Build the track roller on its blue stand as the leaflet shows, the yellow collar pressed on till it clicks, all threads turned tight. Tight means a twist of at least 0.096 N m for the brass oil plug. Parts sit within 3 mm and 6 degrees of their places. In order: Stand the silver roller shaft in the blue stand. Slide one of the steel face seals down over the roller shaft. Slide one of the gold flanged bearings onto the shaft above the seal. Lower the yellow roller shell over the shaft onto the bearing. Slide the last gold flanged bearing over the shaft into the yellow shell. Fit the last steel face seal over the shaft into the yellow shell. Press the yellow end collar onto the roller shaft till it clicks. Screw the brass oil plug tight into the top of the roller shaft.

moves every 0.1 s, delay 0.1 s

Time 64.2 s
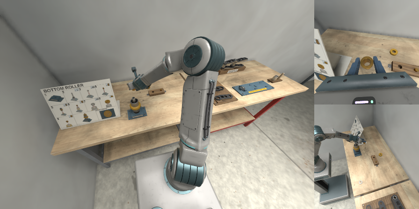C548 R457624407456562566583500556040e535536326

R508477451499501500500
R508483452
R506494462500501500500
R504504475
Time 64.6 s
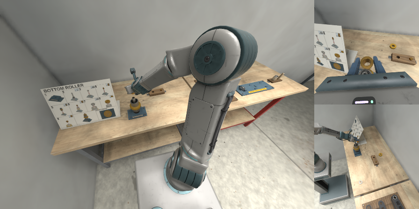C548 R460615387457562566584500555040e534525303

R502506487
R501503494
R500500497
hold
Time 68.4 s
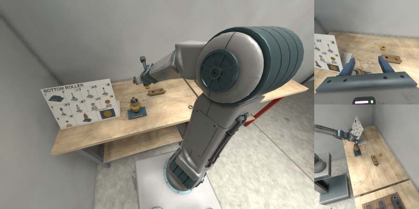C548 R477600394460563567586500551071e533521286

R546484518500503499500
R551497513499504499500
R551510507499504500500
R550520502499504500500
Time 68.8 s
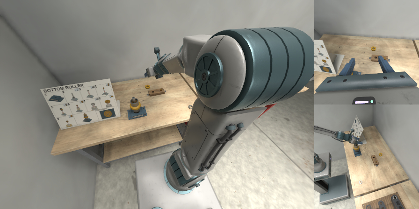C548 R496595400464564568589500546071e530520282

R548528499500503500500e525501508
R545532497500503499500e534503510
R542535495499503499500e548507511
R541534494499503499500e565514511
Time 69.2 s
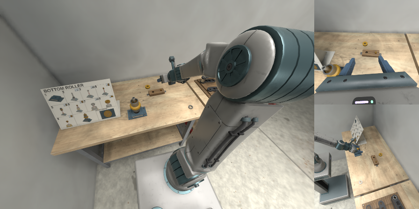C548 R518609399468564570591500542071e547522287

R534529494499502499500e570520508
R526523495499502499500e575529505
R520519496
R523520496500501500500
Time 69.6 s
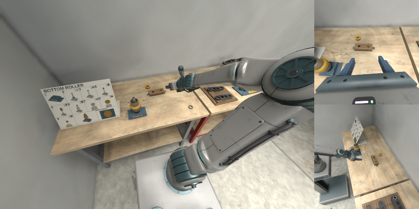C548 R529619398470565570592500539071e571530289

R530526496500502500500
R538532495499503500500
R541535494499503500500
R540536494500503500500
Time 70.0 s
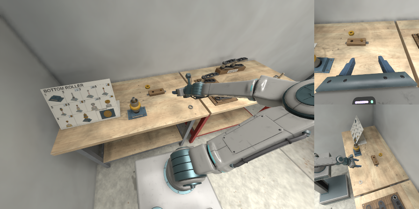C548 R543631396472565571593500536071e593545289

R540536494500503500500
R541536494499503499500
R540535494499503499500
R539533494499503500500
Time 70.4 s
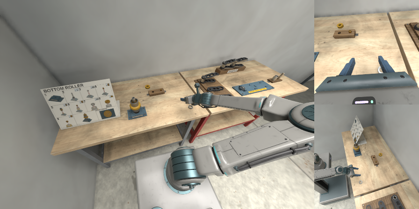C548 R561647393476566571595500532071e608561285

R534529495499503500500
R526523496
R517515498
R510508499500501500500
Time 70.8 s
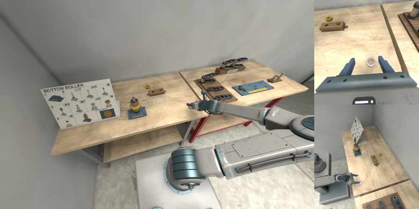C548 R574659391478566571596500529071e615571281

R505504499
R502502500
hold
hold
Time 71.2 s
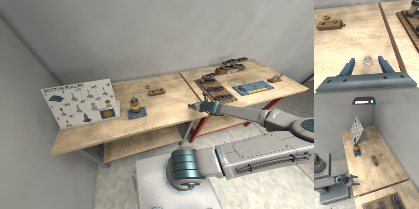C548 R576660391478566572596500529071e616572281

hold
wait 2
R499507505500500500493
R498514510500500500488
R498520513
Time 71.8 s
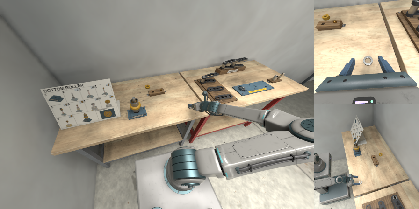C548 R576662392479567572596500529059e618576284

R498522511
R499521508
R500517504
R499509501
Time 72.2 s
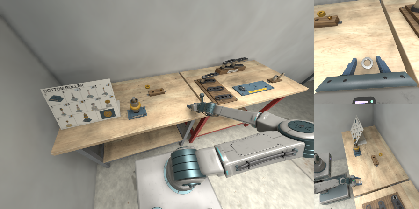C548 R575671396478567571596500529059e621587287

hold
R500500500
R500500500500500500493
hold
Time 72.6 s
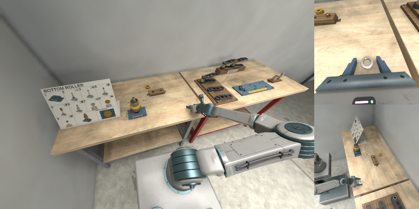C548 R575672396479567572596500529059e621588287

R500499500500500500460
R500499500500500500460
R500500500500500500490
R500500500500500500490
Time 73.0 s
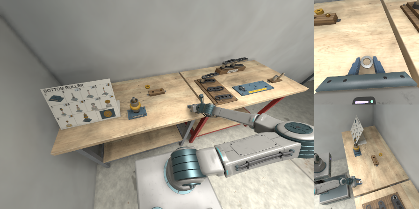C548 R575672396479567572596500529038e621588287

R500500500500500500490
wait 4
R495488499
R487476498500499500500
R472471496500498499500
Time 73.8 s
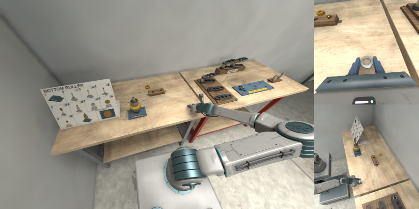C548 R573669396478566572596500529038e621586287

R459473494500497500500
R454474493500497500500e494489508
R453474493500496500500e494490510
R453475493500496500500e491487514
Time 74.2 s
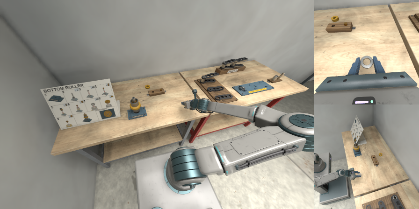C548 R554656393475567570594500533038e617577291

R452475493500496500500
R452475493500496500500
R452476493500496500500
R452478493500497500500
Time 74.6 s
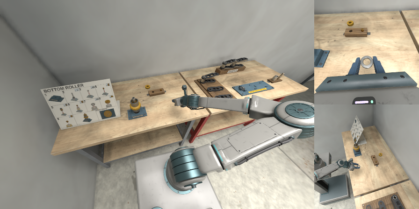C548 R536647391472567569593500538038e612571296

R451478493500497500500e483487524
R451479492500496500500
R451480492500496500500
R450481493500496500500
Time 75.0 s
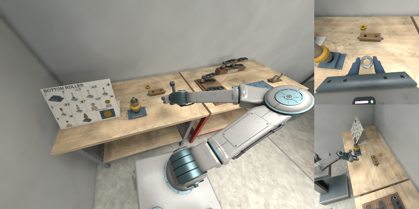C548 R515637388469567567591500542038e604564306

R449482493500496501500
R449484493500496501500e471489529
R449484493501496500500e468490529
R449485493500496500500e465489527
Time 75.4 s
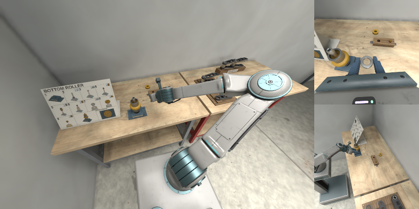C548 R490629385464567566588500548038e588556321

R448486492500496500500e462488524
R449486492500496500500e461489522
R452488493500496500500e462491519
R463495494e470496517
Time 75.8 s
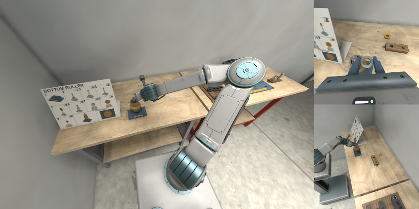C548 R471624382461567564585500552038e576553329

R476502496500498501500
R487503498
R495502500
R498501499
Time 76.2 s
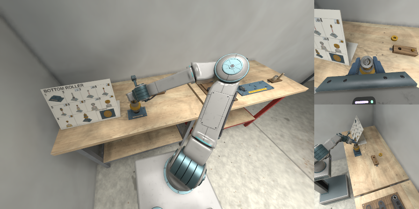C548 R461624380459567562584500554038e566552335

hold
R500500500
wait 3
R499504502
R498510503
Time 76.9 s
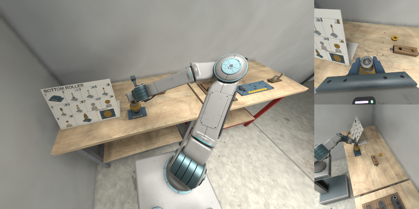C548 R461624381459567562584500554038e566552335

R498513503
R500513501
R501513500
R500516500500500499500
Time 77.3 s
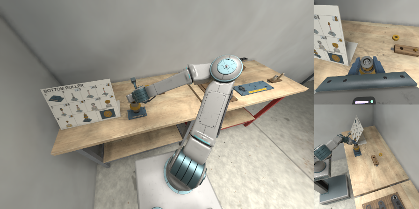C548 R460629382459566563584500554038e564555338

R500517500
R500516500
hold
R501506500
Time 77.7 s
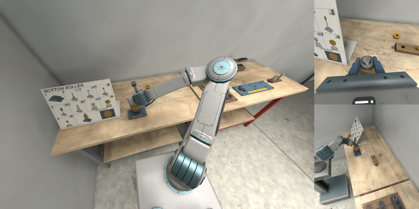C548 R460634382459566563584500555038e563558342

hold
hold
R500501500499500500510
R500499501
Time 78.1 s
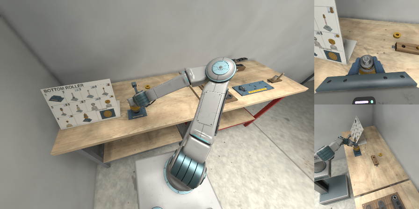C548 R460635381459566563584500555038e563558342

R500495501
R499491501
R499493500
Re500501500
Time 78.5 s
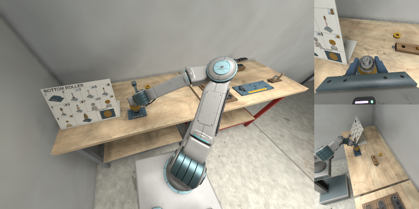C548 R460633382459567562584500555048e563557341

hold
hold
hold
R500500500500500500479
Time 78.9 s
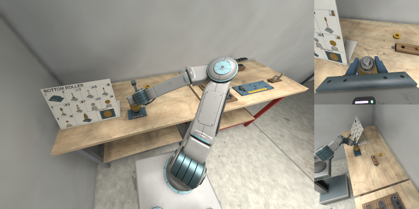C548 R460633382459567563584500554048e564557341

hold
hold
hold
R500502500
R500506500
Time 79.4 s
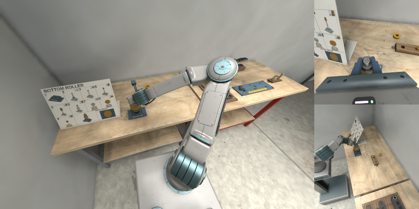C548 R460633382459567563584500554027e564557341

R500510500
R500510500
R501511500
R501511500
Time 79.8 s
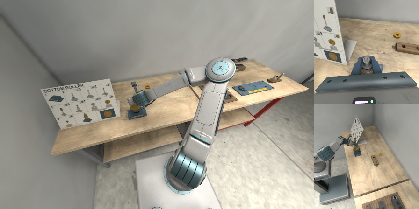C548 R460635382459566563584500555027e563559343

R501511500
hold
hold
hold
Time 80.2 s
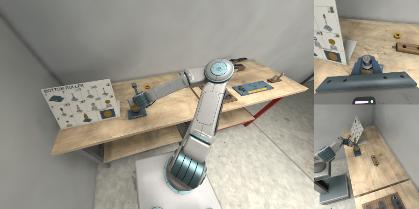C548 R460636382458565564584500555027e563560344

R501512501
R501513501
hold
hold
hold
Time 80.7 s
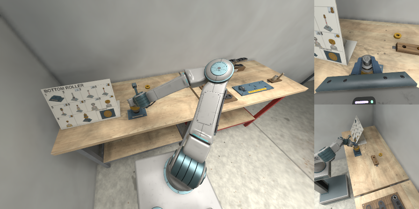C548 R460636382458564564584500555027e563561344

R501503500497501498514
R501491499497501498523
R499474501e502481483
R501462505500500499505
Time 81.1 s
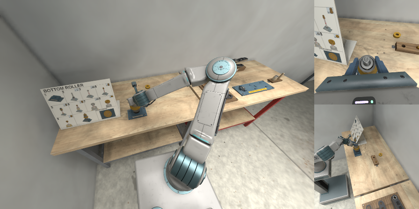C549 R460633381460566563584500554050e564558341

R506467521499502499500
R509478538499504499504
R510492548499505500500e501506506
R511504550499505500504e499514515
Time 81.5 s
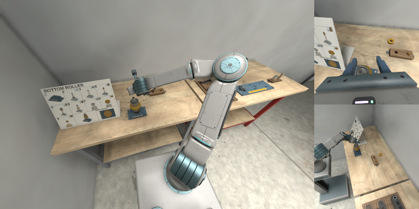C548 R463621393463567564586499551059e565551335

R511515549498506499500e497519519
R511520546499506499504
R510524545499505500500
R511525544499505500504
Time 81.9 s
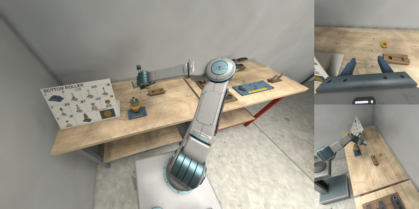C548 R468627413469569565590500543067e563558342

R511528543499505500500e494527521
R510528542499505499503e493529521
R510529542499505499500
R510529542500505500504
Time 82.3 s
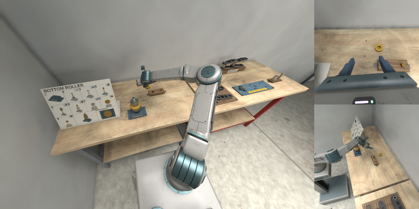C548 R472639432474571566593500537074e560570351

R509530542500504500500
R509529541499504500503
R509528539499505500500
R508525535499504500500
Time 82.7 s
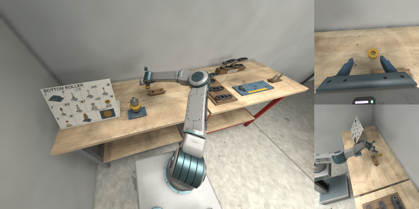C548 R477652450479572566595500531081e555581358

R506518526500503500500
R504511516500502500500e494515506
R502505508e498509503
R501502504e499505502
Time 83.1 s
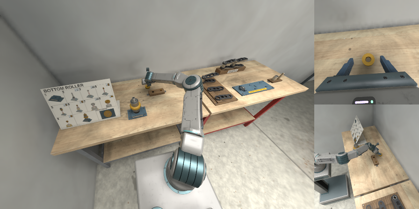C548 R479659460481572566596500527081e551591362

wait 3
R500500500
hold
hold
R499508504500501500495
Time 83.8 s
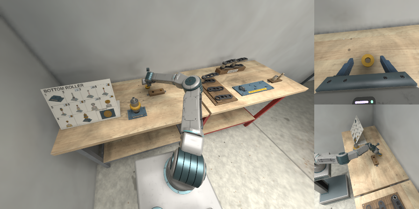C548 R479660460481572566596500527081e550592363

R499516509500501500490
R499522511500500500500
R499523509
R499520506
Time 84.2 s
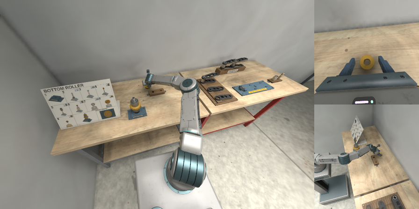C548 R479667464482572566596500527071e548596364

R500516503
R500509501
hold
hold
